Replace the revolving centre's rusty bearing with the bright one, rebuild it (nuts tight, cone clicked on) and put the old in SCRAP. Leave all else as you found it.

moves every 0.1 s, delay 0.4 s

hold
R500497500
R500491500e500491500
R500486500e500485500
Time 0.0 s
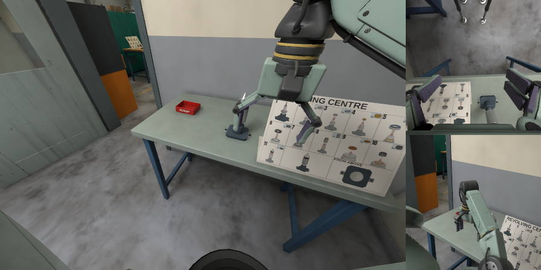C538 R538545312500600500409500542120e584528247

R500486500e501485499
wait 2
R500500500
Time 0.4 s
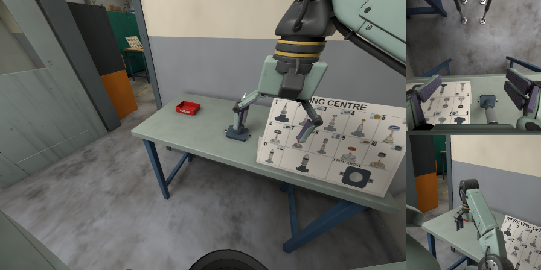C538 R538545312500600500409500542120e583529248

hold
hold
hold
R498498500
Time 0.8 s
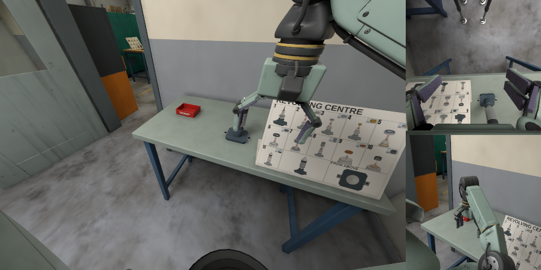C538 R538546312500600500409500542120e584528247

R493493502501502502500e500500505
R485486503503503506500e500500510
R477477504504505509500e500501516
R471469503504506512500e498500521
R464461500503507516500e497500527
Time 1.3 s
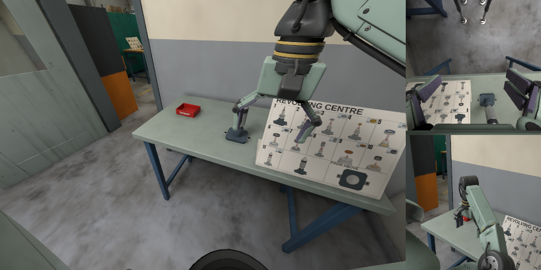C538 R538545312500600500409500542120e583528248

R459453495501508519500e495501531
R456445488498508522500e493501536
R457441481495506525500e490501538
R461435472491504527500e488502540
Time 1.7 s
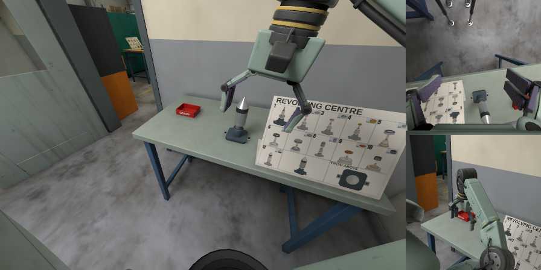C538 R529536313489599505413488548120e583528254

R470434465486502527500e485502541
R480433459481499526500e482502542
R492434455476495525500e480503542
R506438456473491521500e478504540
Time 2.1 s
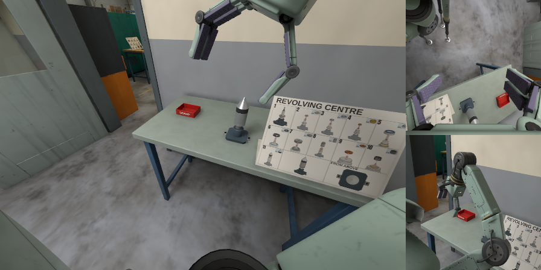C538 R510511307457590506428462558120e580528267

R519443459471488517500e476504538
R528452466472486513500e476504535
R534459474473484509500e476505531
R538466482474483505500e476504528
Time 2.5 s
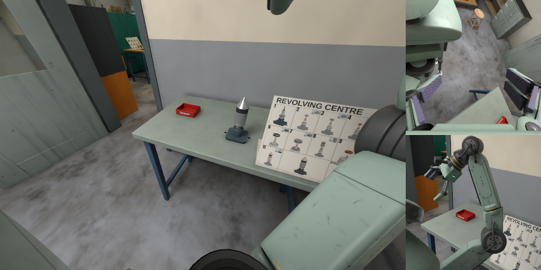C538 R503484290429568482441456568120e573528283

R538473489477483502500e478503524
R535480495482484501500e481503519
R529486499486487500500e484503515
R521490500490490499500e488502510
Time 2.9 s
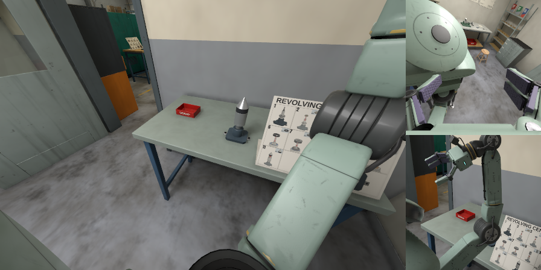C538 R513467278425545451436470571120e563529297

R512495501494493499500e493501507
R505498500e496501504
hold
hold
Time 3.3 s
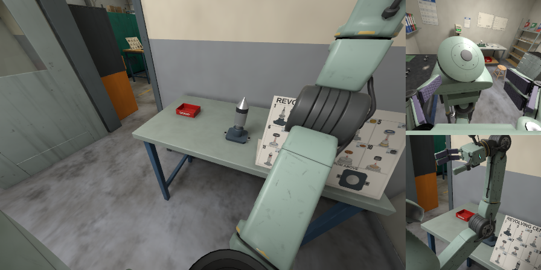C538 R529457275439526425421488560120e555530305

hold
B502501500
B507505500
R500500501 B516511501
B526518502
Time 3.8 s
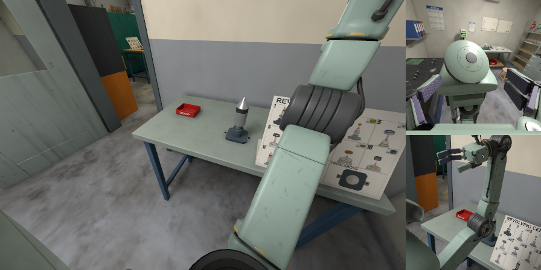C538 R531457275443524422418491557120e553530307

B535525502
B542530502
B548535503
B552537503
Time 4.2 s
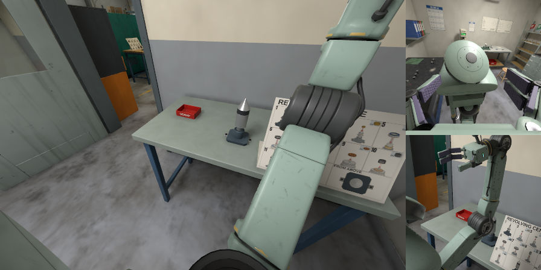C538 R531456275443524422418491557120e554530305

B556539503
B558540503
B556540503
B555540503
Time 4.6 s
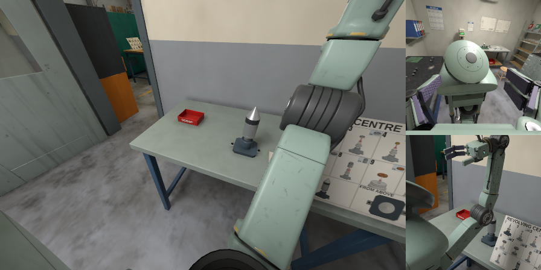C538 R531456275443524422418491557120e554530303

B553538503
B549534503
B541529502
B533524502
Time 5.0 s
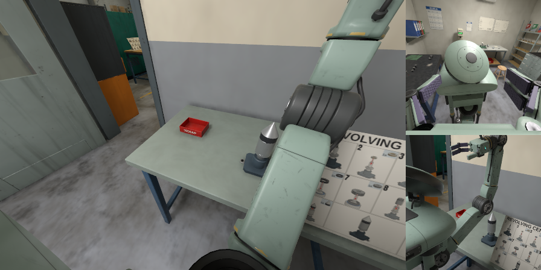C538 R531457276443524422418491557120e553530306

B525518501
B517512501
hold
hold
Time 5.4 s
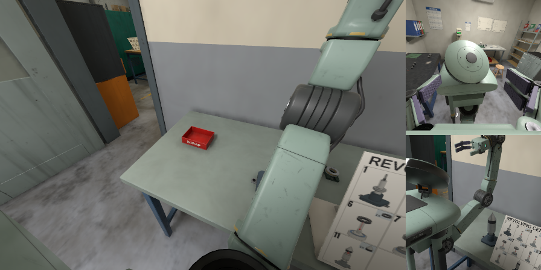C538 R531457276443524421418491557120e554530304

hold
B501501500
R502502498500498499500
R506504490501494496500
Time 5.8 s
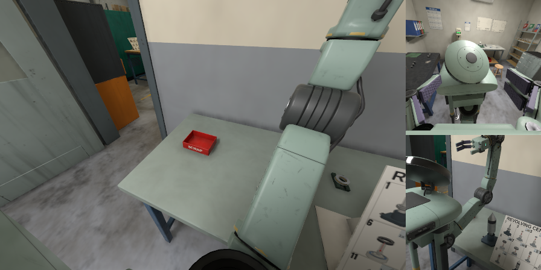C538 R531457276443524421418491557120e553530306

R511508480502490493500e489500508
R517513473503487490500e483500512
R524519472505484487500e479501513
R534526471507481483500e475500514
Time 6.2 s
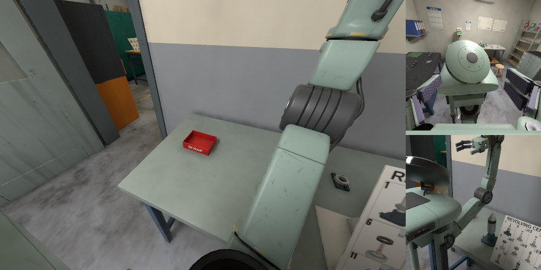C538 R531457274445524420417492555120e553530306

R543534473511479481500e471500515
R550543482515479480500e466501517
R555551495520481480500e463500516
R557560509525484481500e460500514
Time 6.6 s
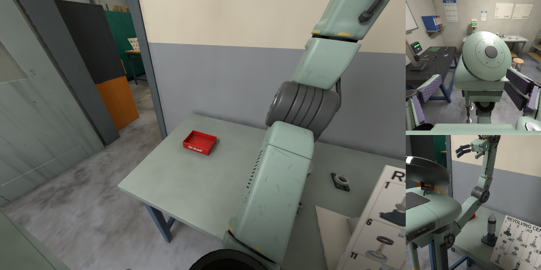C538 R540463264466536413407503538120e548530310

R555567523528487483500e457501513
R547571538530490487500e456502511
R538575551532494491500e454502508
R524573558532498496500e455501505
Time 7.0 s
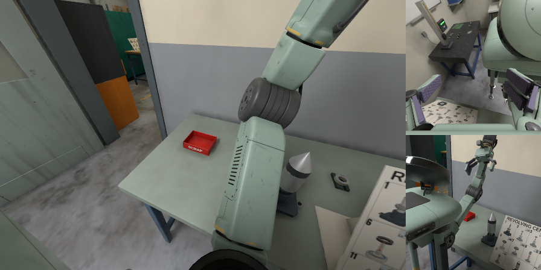C538 R561482258502560420404524516120e535531317

R511571562530501501500e457501503
R500568564528503504500e458501501
R490560560524505507500e462501498
R484551552519506509500e467500496
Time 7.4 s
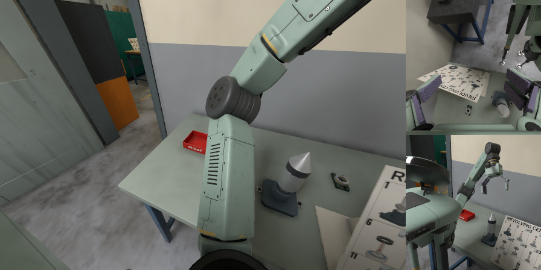C538 R578511274521585452407533518120e518532322

R481543544515506510500e472500496
R480536536512506509500e477500496
R483525525509505507500e483500497
R488516516506503505500e489500497
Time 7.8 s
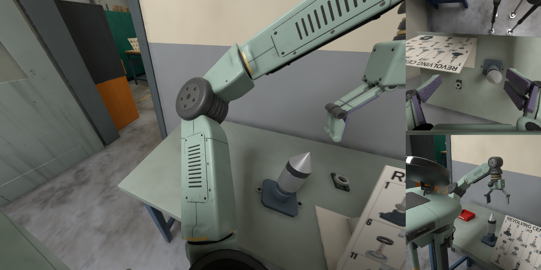C538 R578538298513598484407518533120e501533323

R495507507e495499498
hold
hold
R500500500
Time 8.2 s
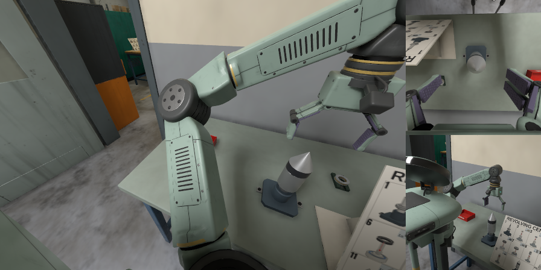C538 R571551311502600498409503541120e492534322

hold
R500503499
R499514496
R499526495
R499535496
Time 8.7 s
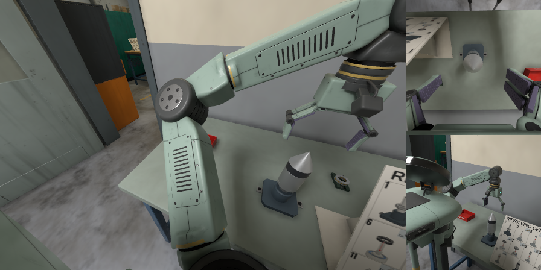C538 R570553313500600500409500542120e490533321

R499538498
R500532500
R500522500
R500510500
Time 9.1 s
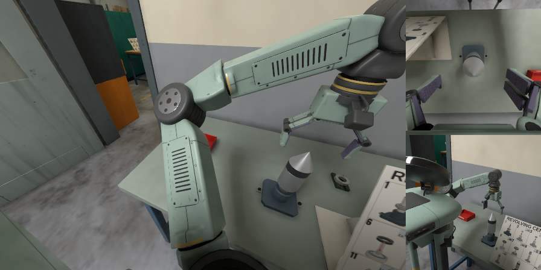C538 R570560312500600500409500542120e489536322

R500503500
hold
hold
R500500500500500500460
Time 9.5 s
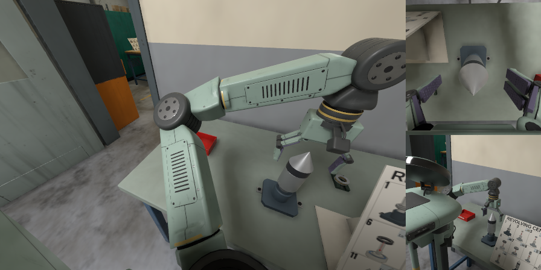C538 R569572311500600500409500542120e486543325

R500500500500500500460
R500500500500500500460
R500500500500500500460
R500500500500500500460
R500500500500500500460
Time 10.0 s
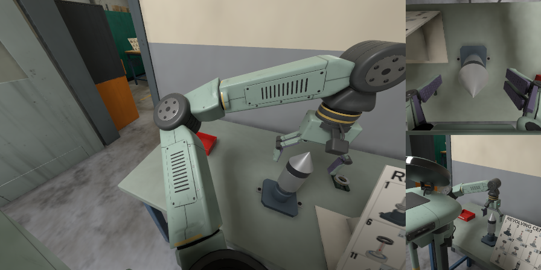C538 R569572311500600500409500542119e486543325

R500500500500500500460
R500500500500500500466
hold
hold
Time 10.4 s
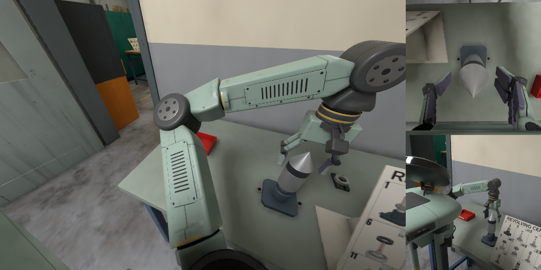C538 R569572311500600500409500542089e486543325

hold
hold
hold
hold
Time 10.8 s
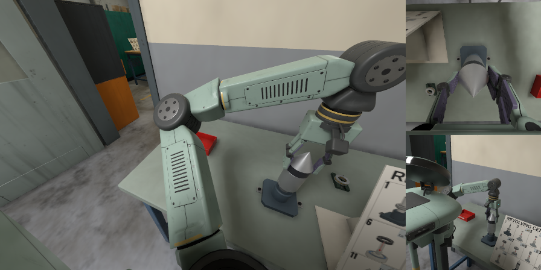C538 R569572311500600500409500542058e486543325

R500499500
R500497500
R500494500
R500489500
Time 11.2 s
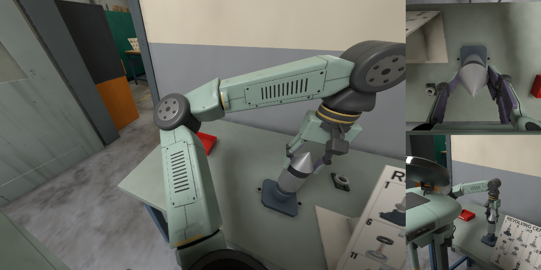C538 R569572311500600500409500542058e486543325

R500484499
R500476499500501500500e504487495
R498469500500502500500e504485494
R492469503500503500500e500488494
R483478506500503500500e491496495
